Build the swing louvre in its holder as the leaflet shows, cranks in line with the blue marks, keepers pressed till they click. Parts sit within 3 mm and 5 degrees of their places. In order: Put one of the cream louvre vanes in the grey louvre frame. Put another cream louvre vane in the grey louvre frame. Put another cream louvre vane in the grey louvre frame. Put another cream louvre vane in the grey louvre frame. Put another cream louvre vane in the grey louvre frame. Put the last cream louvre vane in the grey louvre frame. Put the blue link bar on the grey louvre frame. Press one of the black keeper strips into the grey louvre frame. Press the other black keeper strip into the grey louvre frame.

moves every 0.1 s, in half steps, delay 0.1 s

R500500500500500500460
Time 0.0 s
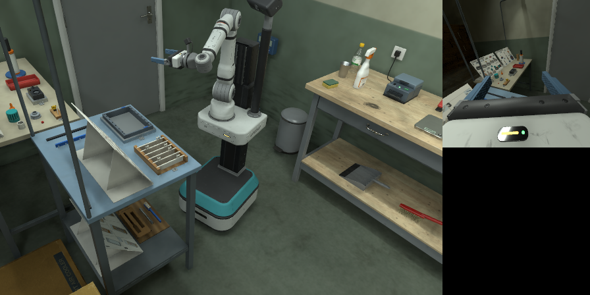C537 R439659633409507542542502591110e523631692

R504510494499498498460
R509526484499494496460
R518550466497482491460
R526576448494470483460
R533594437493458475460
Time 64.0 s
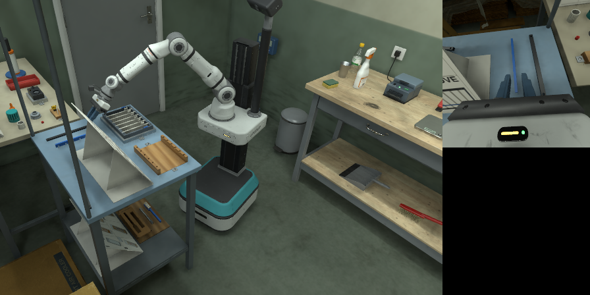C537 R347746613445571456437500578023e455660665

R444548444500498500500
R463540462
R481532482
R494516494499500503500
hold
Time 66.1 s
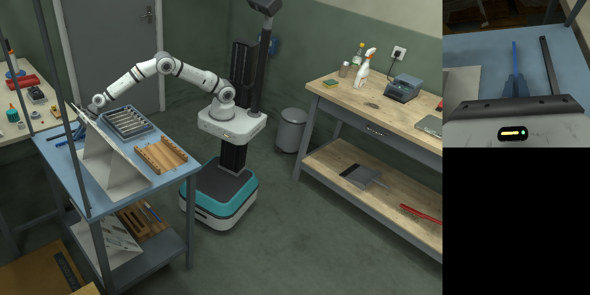C537 R333763599446571455436500577007e442680657

hold
R501480502
R501458502
R501434502498500501500
R499426504498502501500
R499438515494508502500
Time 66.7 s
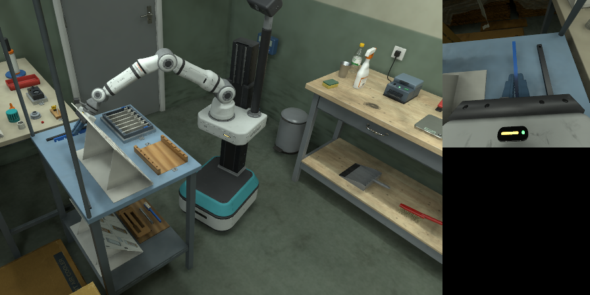C537 R333753600445570454436500577007e444676658

R501462532492516503500
R505486562489528500500
R511498590485542499500
R526502608483554500500
R545504612481564500500
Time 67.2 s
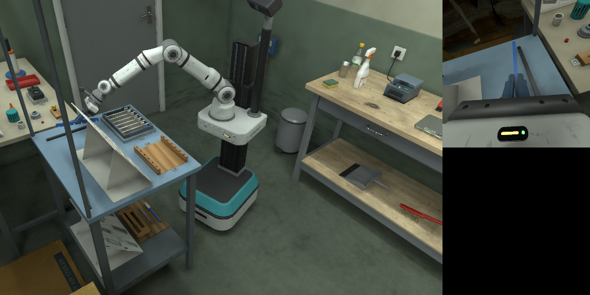C537 R335747615434565463458509590007e450666663

R567500603479570506500
R585496595479570512500
R593492575486564514500
R592492556493560509500
R589494540501556502500
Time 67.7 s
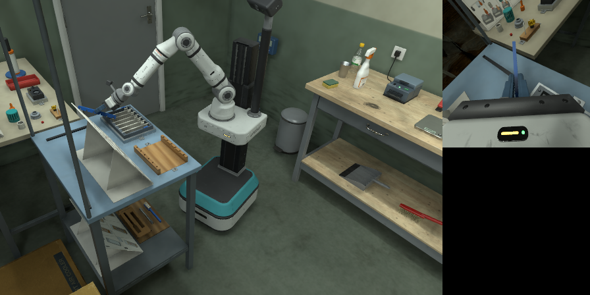C537 R354745640417556498515525596007e465651667

R588494532508552497500
R592494524509550490500
R595494517509550484500
R605492509508548476500
R611492502504542471500
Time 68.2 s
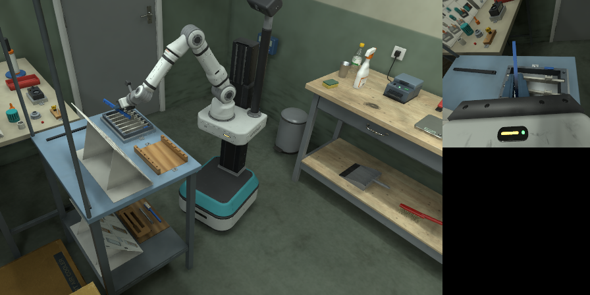C537 R379743648430560539558517579007e477646662

R596498500503532473500
R571510498503522478500
R538524495503512484500
R514530497503506490500
R502522499
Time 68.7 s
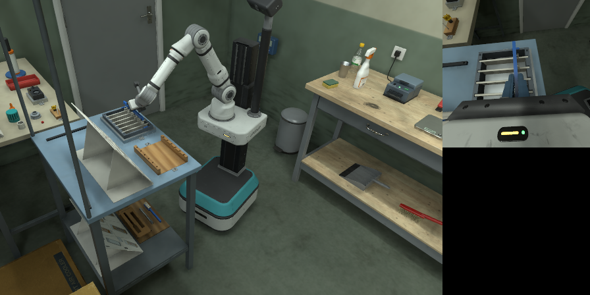C537 R399746648453570554576501565007e482644659

R499508498499500498500
hold
R500500500
hold
hold
